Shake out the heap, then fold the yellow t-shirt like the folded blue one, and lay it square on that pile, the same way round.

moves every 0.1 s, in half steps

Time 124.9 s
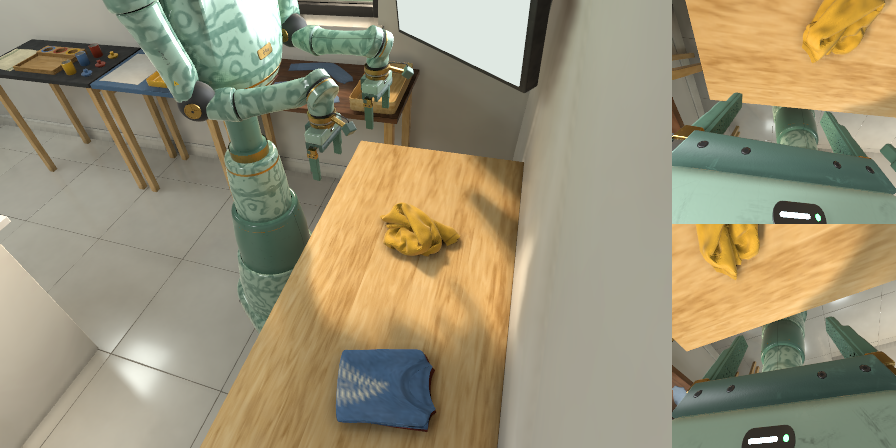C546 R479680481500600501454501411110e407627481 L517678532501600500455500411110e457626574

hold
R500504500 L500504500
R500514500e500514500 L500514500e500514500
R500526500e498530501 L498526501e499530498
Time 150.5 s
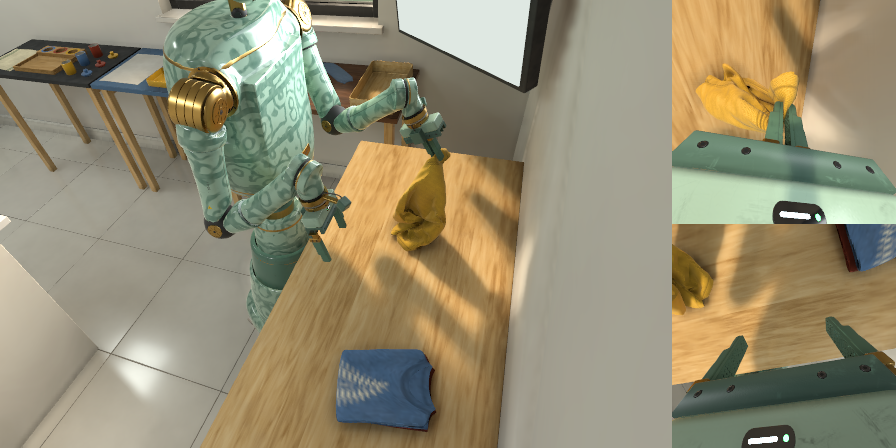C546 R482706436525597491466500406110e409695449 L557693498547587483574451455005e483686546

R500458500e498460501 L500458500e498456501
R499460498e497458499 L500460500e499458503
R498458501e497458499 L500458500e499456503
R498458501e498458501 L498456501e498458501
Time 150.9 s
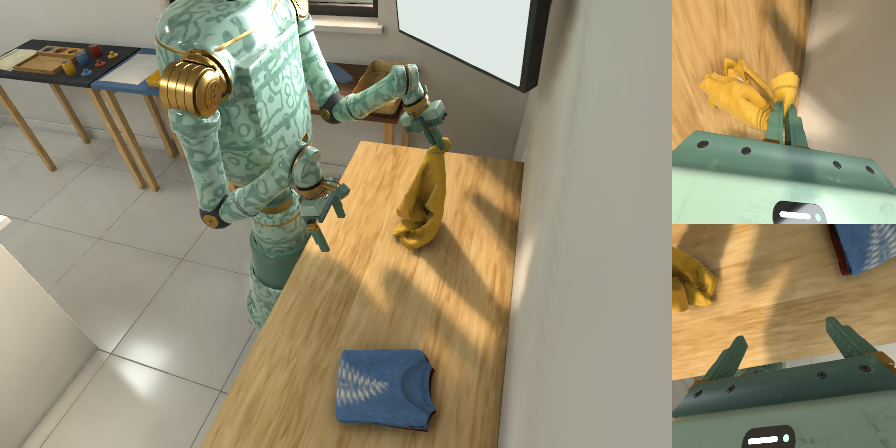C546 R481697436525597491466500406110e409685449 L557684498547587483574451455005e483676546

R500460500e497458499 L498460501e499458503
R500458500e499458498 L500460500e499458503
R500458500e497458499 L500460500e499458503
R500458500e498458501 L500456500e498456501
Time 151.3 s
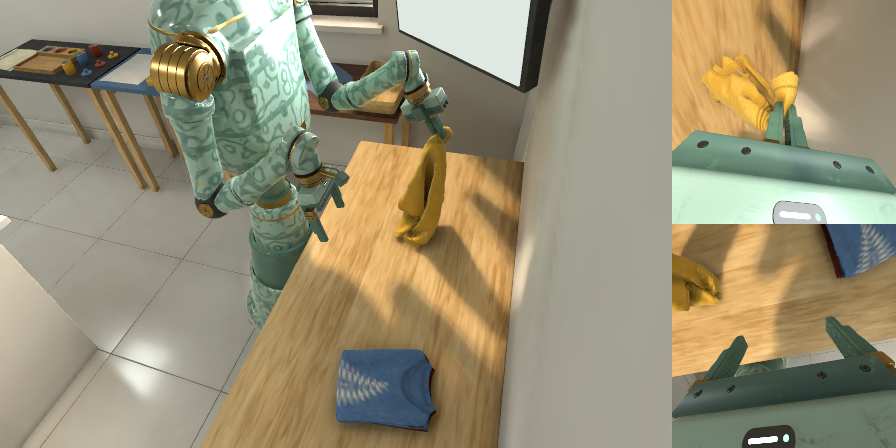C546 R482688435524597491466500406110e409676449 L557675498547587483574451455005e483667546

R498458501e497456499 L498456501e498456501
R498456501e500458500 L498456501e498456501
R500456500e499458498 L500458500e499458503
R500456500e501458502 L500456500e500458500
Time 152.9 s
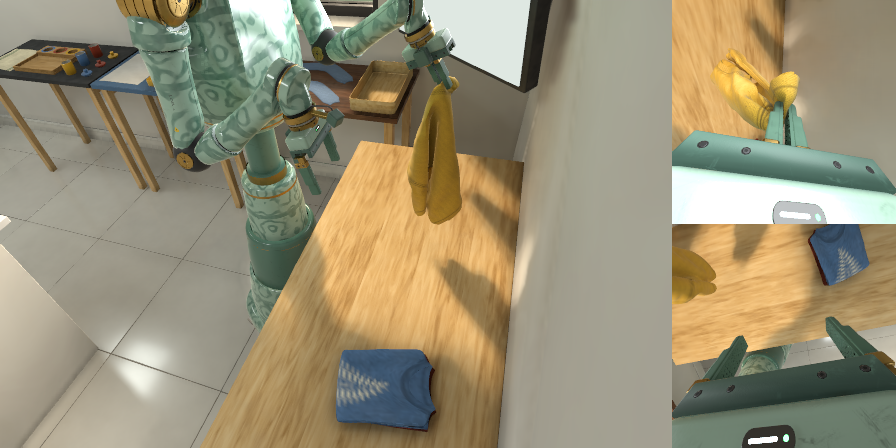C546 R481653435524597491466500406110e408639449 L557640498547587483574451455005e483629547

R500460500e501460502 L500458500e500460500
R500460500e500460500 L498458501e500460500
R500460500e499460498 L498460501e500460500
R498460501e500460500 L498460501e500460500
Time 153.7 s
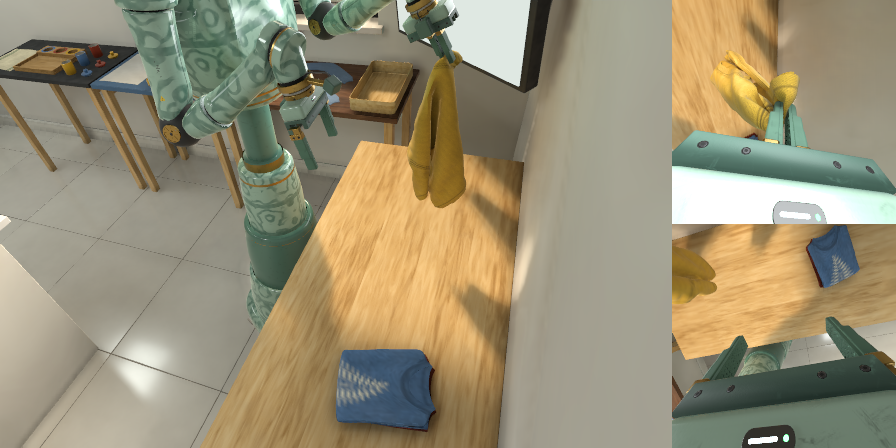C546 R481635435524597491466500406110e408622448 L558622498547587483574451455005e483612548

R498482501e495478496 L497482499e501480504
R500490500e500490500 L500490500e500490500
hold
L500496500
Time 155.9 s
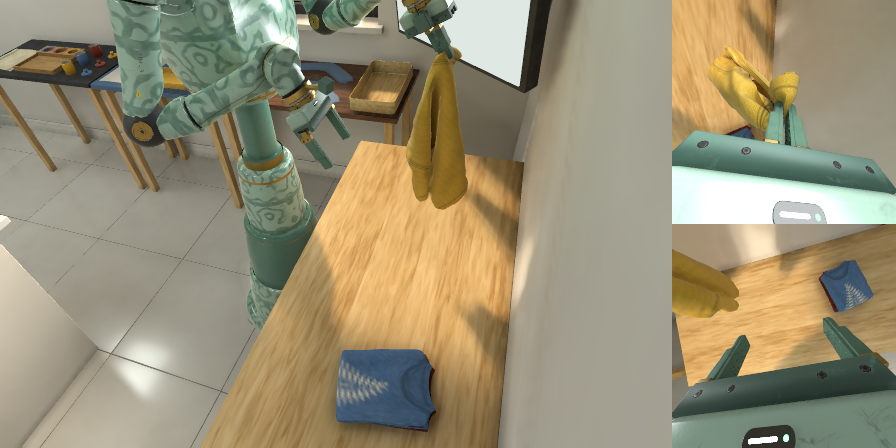C546 R489645446550585481465500406103e393615441 L555617491549585481576448461005e484608545

R514524525492500481497 L489482469494498499500e508492490
R516524525494500480500 L488482467494496499500e513490494
R516524525494500480500 L490482466494496499500e510490489
R516524525494500480500 L491480465494496499500e509488485
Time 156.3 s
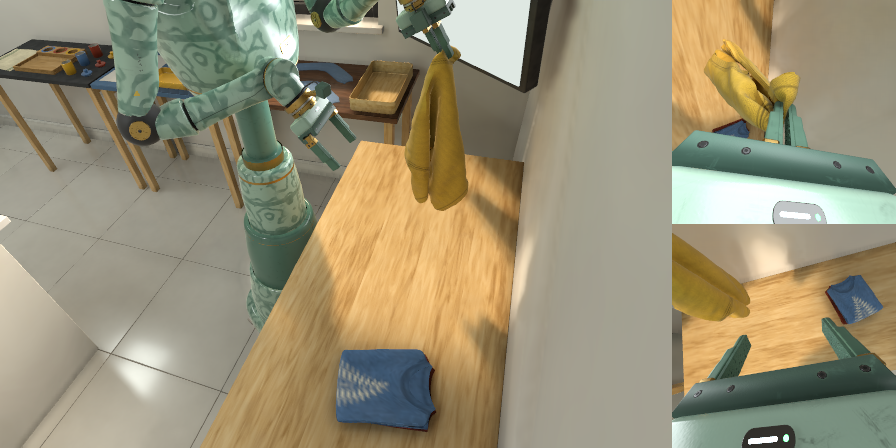C546 R493650451561576476465499407100e391614441 L553613483550584479576446465005e486605543

R514522525495500482496 L489482464494496499500e508488483
R514522525494500483500 L489480464494498499500e509486485
R515522526492500481500 L488482467494498499500e507488486
R515522526494500480500 L489482469493496500500e510488486
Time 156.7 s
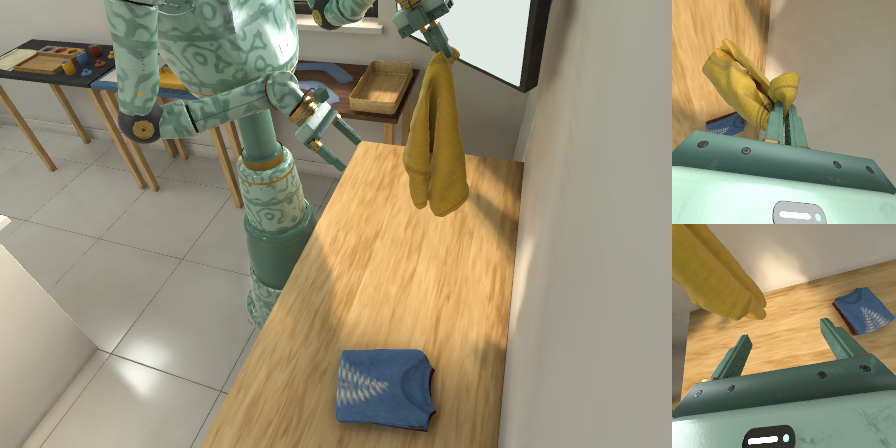C546 R496654455569567473464499407096e390615444 L550610476551583477577444468005e488603539

R514522525494500480497 L490484470493496500500e508488487
R514522525492502481500 L491486472494498499500e507488488
R514522525494502483500 L493488478494498499500e507490493
R514522525495500482500 L494490483496498501500e505494492
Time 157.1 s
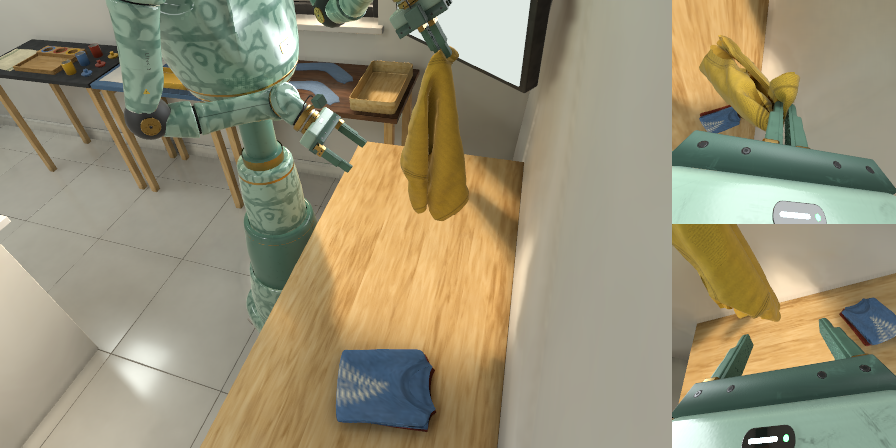C546 R500660461578554469463500407093e391616449 L549607470552582475577443472005e489600537

R515520523494500480497 L496492486497498499500e502494492
R515520523492500481500 L497492488497498499500e504494495
R514520525494500483500 L495492489497498499500e509494499
R514522525494500483500 L496494491497498499500
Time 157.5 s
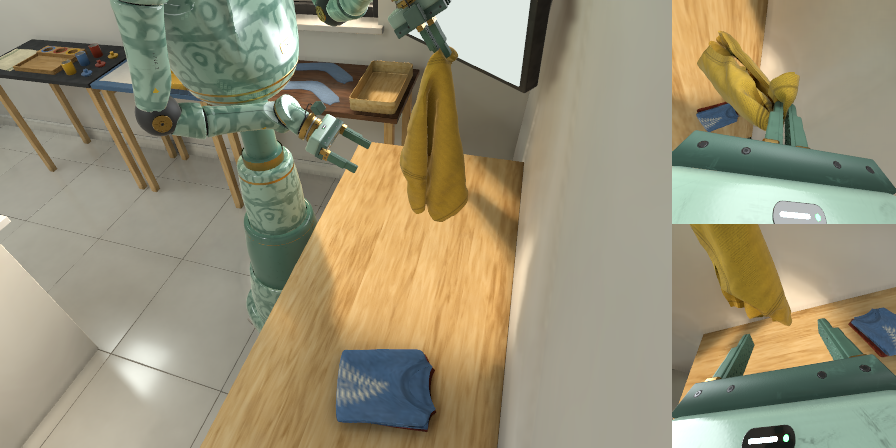C546 R502664466584542466463500407090e395617454 L548605467552581474577442474005e490599536

R513520523494500483500 L498496494
R507510514495500489500 L498496497497500499500
R502502506499500496497
R498500501500500500497
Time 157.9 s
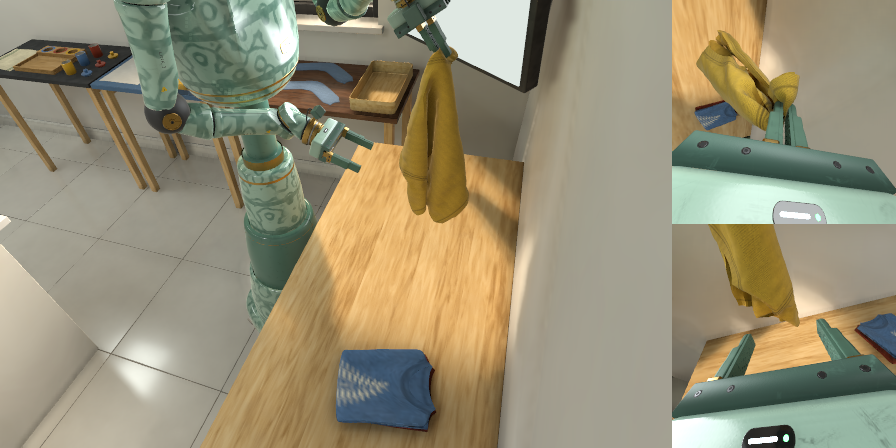C546 R504667469587534465463501407087e398618457 L547605466552581473577442475005e491599536

hold
hold
hold
hold
hold
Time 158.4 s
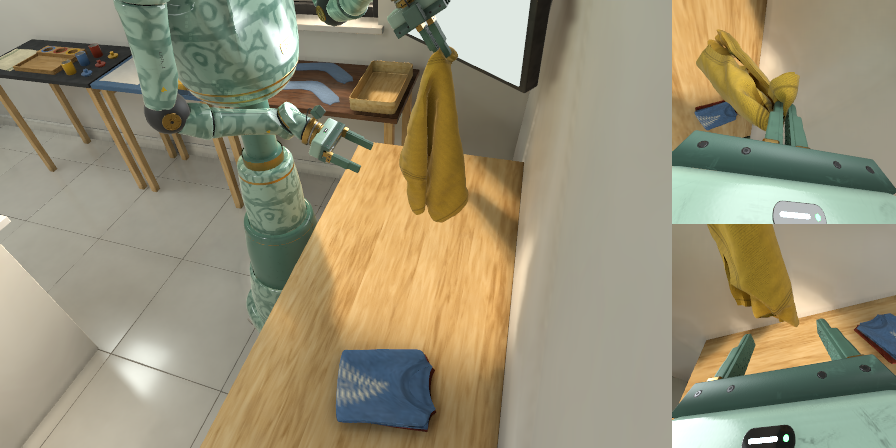C546 R504667469587534465463500407087e398618457 L547605466552581473577442475005e491599536

hold
hold
hold
R518502502501506502500
R535506503503512505497
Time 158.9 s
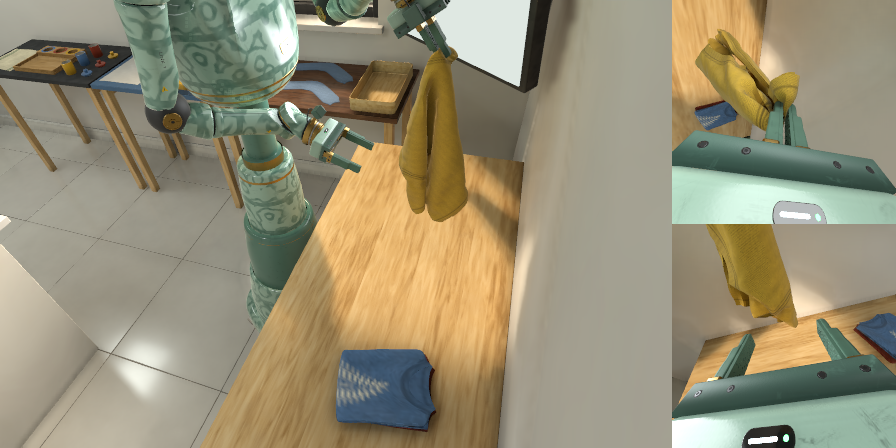C546 R506668469586535464461500408087e400619458 L547605466552581473577442475005e491599536

R542508502503516505500
R537508502503514505500
R522504500502508503500e533502510
Re519502485
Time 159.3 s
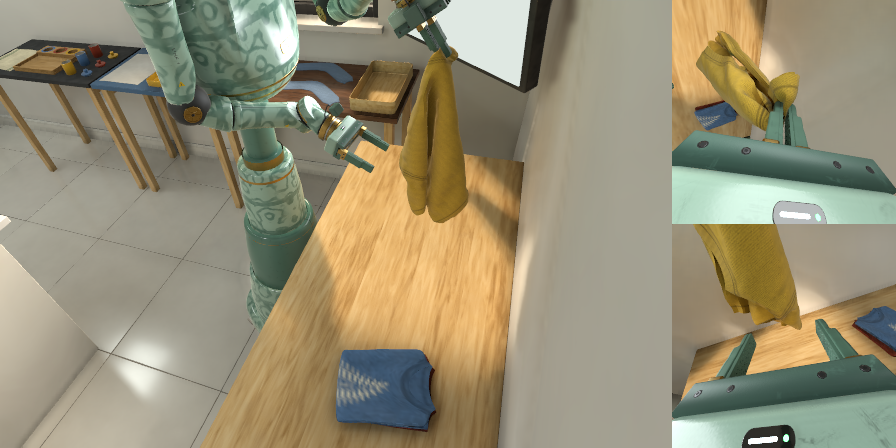C546 R513669470582538456453501412084e408619464 L548605467552581473577442475005e491599536

R502500499500502500500e517502479
R513504498501508502497e527500501
R525506498502512503500e535500518
R520504501502508503500e529500508
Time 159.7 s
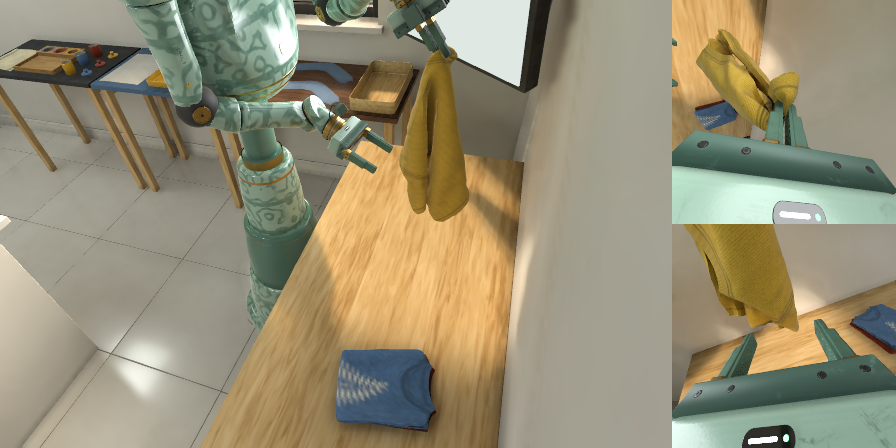C546 R516670469579539453448501414081e414619464 L547605466552581473577442475005e491599536

Re517500486
R502500499501502502500
R511504495502508503500
R520504494502512503500
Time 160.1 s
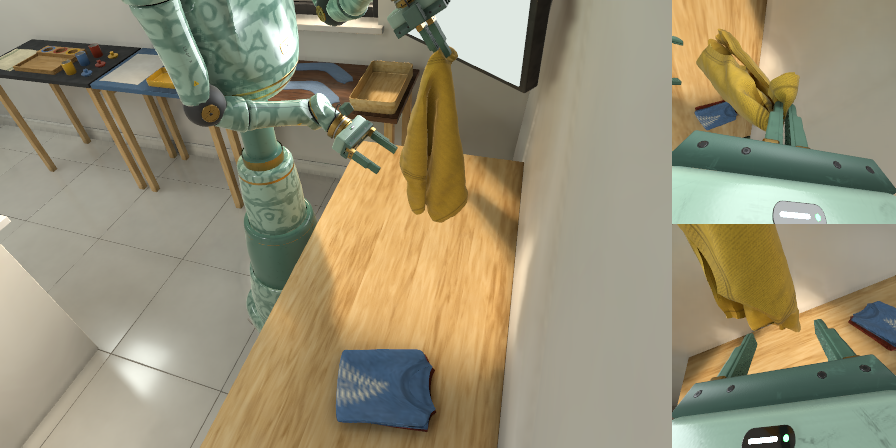C546 R518671469576541450445501417081e418619464 L547605466552581473577442475005e491599536

R516502499501508502497e527496501
R506502501501502502497e520498482
R503502498501502502500e518498484
R509504492502508503500e527496501
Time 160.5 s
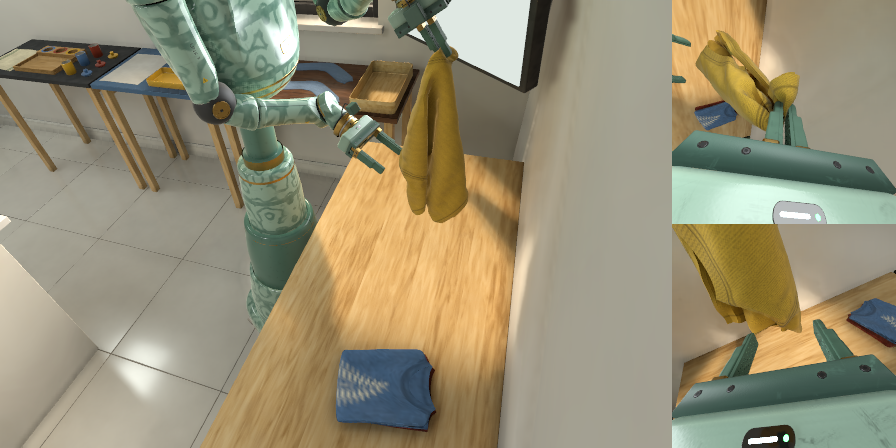C546 R520671469574542448442501419078e423619463 L548605467552581473577442475005e491599536

R518506488502512503500e534494509
R524506489
R524506489
R521506489
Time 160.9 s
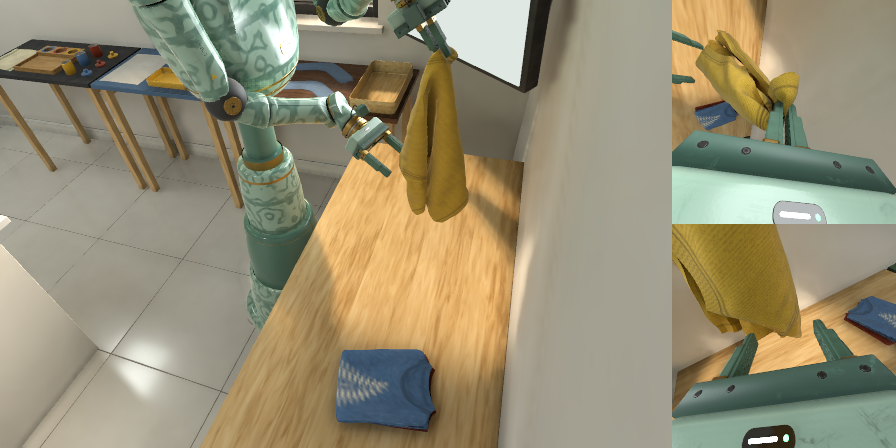C546 R525673466570544444437501422078e430617464 L548605467552581473577442475005e491599536

R518506488
R516506487
R515506486
R515506483
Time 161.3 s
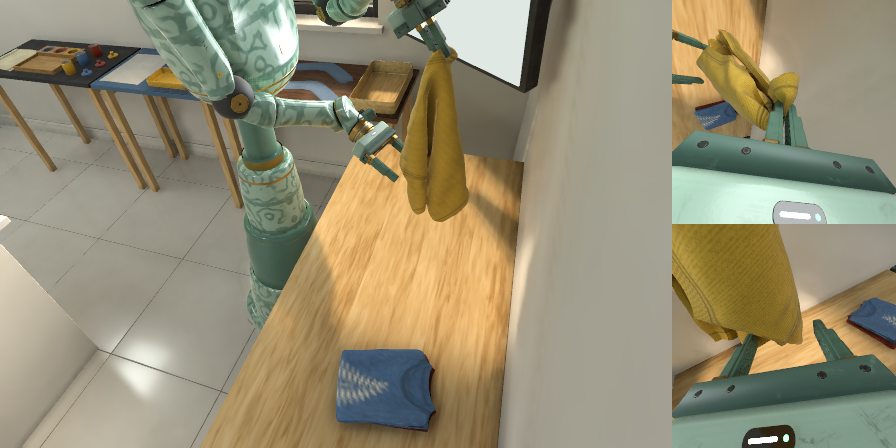C546 R529674463570544444437501422078e434616463 L547605466552581473577442475005e491599536

R512506485
hold
hold
hold
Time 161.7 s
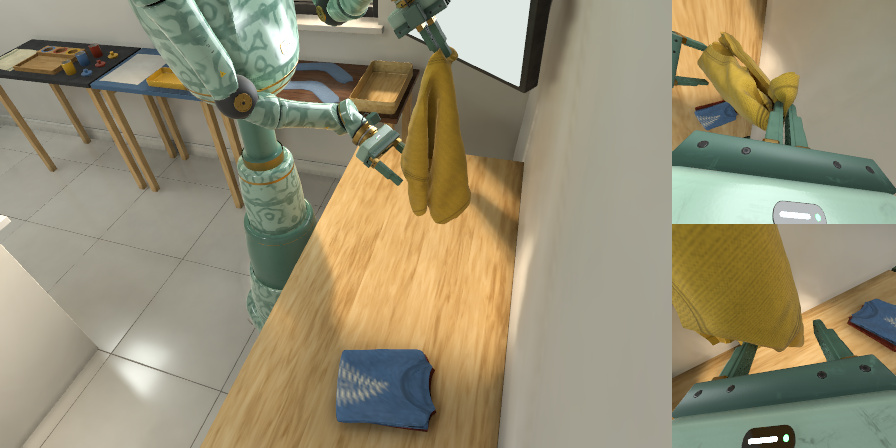C546 R531675461570544444437501422078e435616463 L548605466552581473577442475005e491599536

R498500501
hold
hold
hold
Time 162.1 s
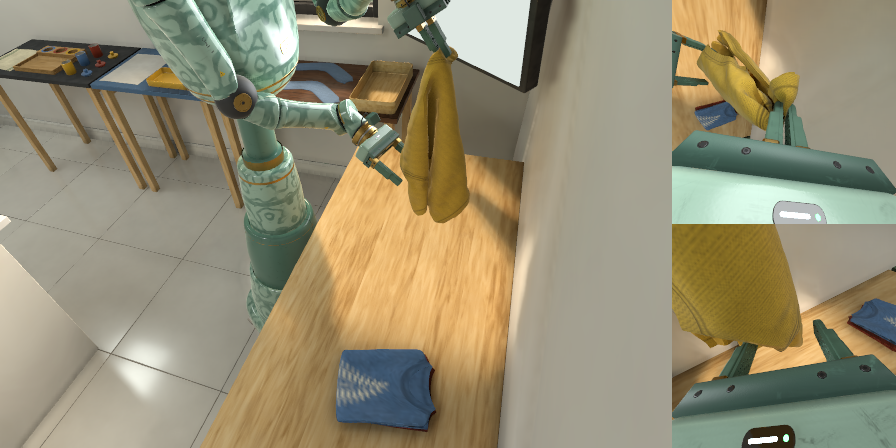C546 R531675461570544444437501422078e435616463 L548605466552581473577442475005e491599536

hold
hold
hold
hold
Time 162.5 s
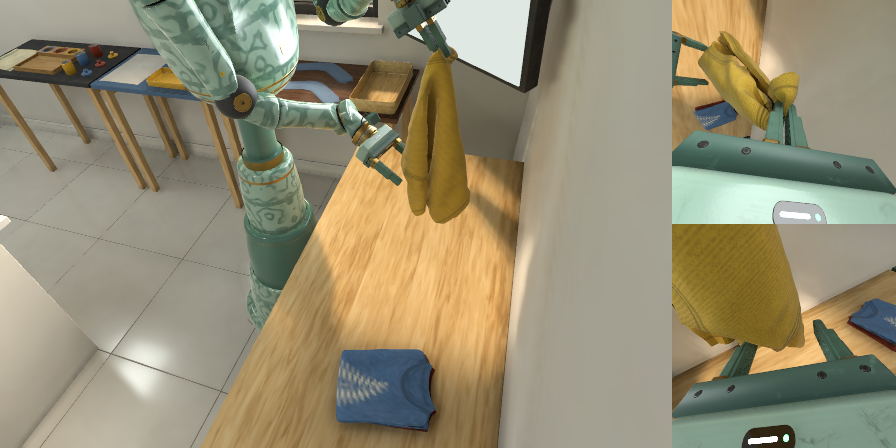C546 R531675461570544444437501422078e435616463 L547605466552581473577442475005e491599536

hold
hold
hold
hold
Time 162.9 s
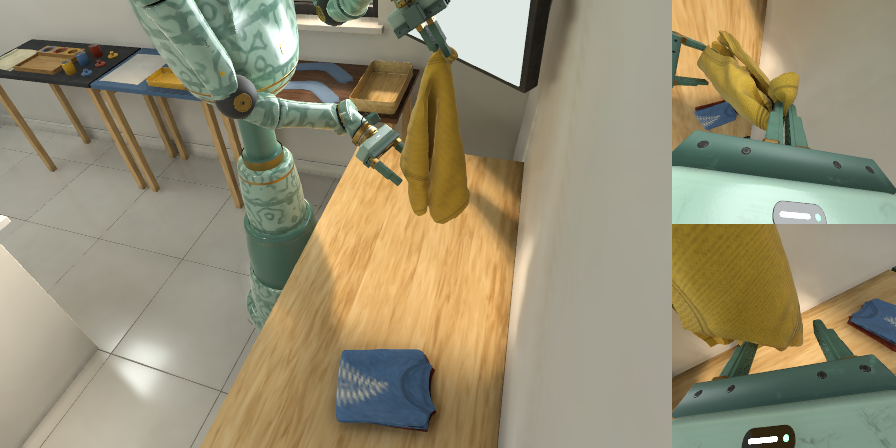C546 R531675461570544444437501422078e435616463 L547605466552581473577442475005e491599536

hold
hold
hold
hold
hold
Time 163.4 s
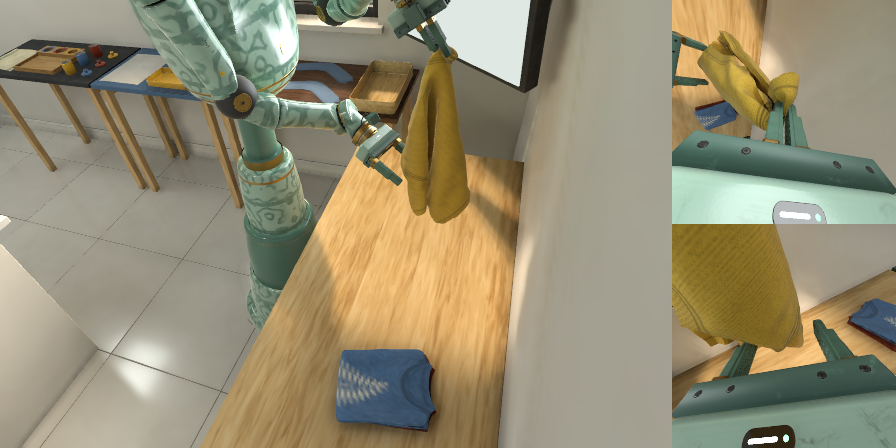C546 R531675461570544444437501422078e435616463 L547605466552581473577442475005e491599536

hold
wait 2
R500498500500500500484
R499496498
R498496497500500500470
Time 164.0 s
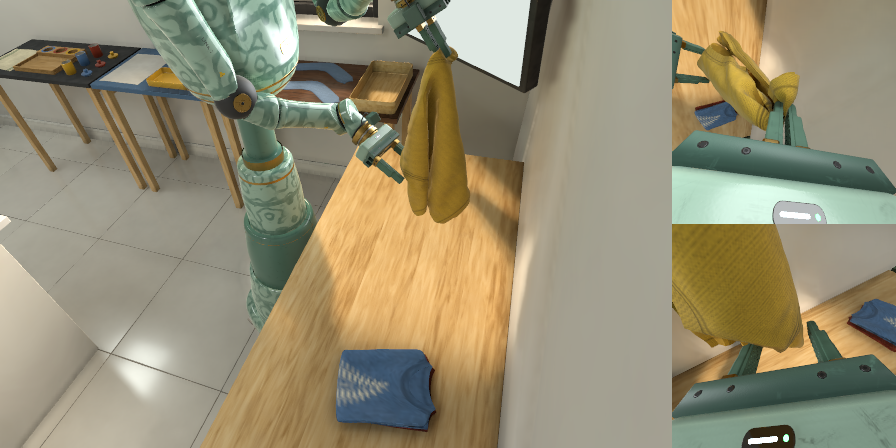C546 R531675461570544444437501422049e435616462 L548605466552581473577442475005e491599536

R496496498
R496494498500500500490
R499494498500500500490
R499496498500500500490
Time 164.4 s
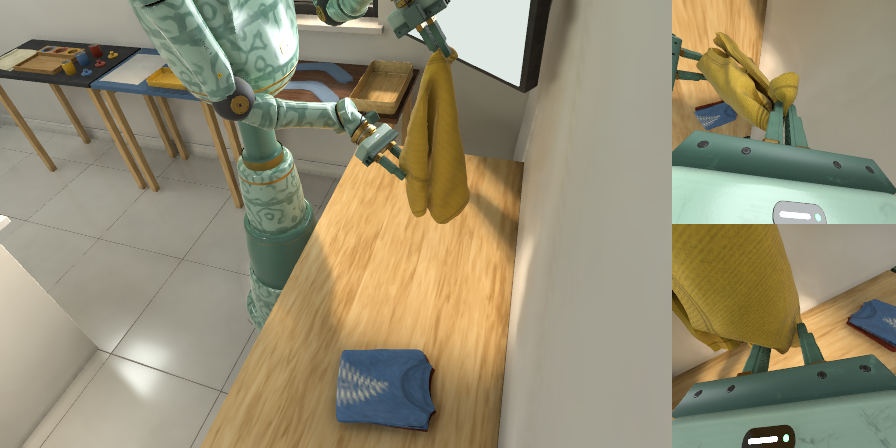C546 R530674460570544444437501422026e434616462 L547605466552581473577442475005e491599536

R499496498498500501490
R499498498498500501490
hold
R500498500499500498492
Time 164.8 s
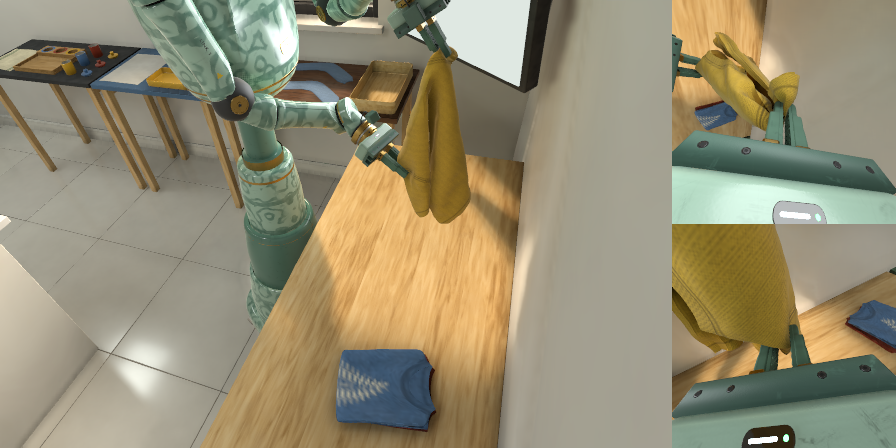C546 R530674460570544444437500422007e434616461 L547605466552581473577442475005e491599536

R500498500499500498492
R499498498500500500495
hold
R498500501
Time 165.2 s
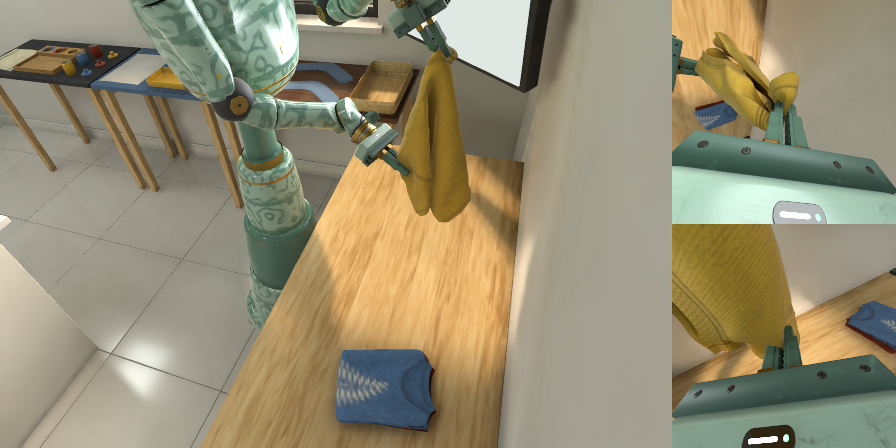C546 R530673460570544444437500422003e434616461 L547605466552581473577442475005e491599536

hold
hold
hold
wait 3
R498496497499496503500 L501500504
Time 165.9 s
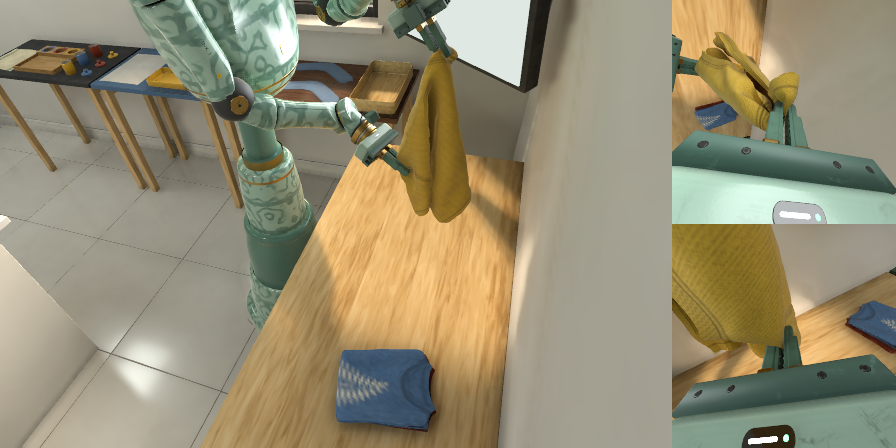C546 R530674460570544444437500422003e434616461 L547605466552581473577442475005e491599536

R497492495497490507500 L502500511
R497490495494488509500 L502500513501498502500
R498490494491488508500 L503500515
R497490492492486510500 L503502515503500501500
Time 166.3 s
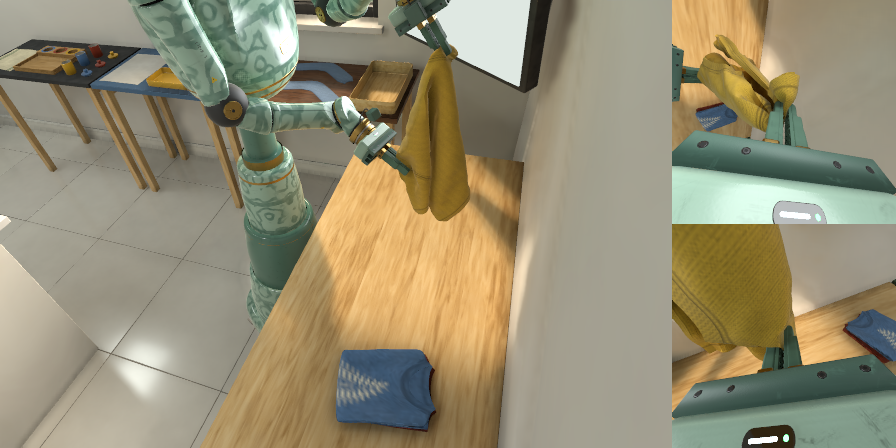C546 R530671458572546448445492417003e431617457 L548605469552582474578443475005e490600537

R496488491492484510500 L502502518503500501500
R496486491490484511500 L503502519501500502500
R498484489492484513500 L503502519
R498484489490482514500e493496459 L504502521501498502500
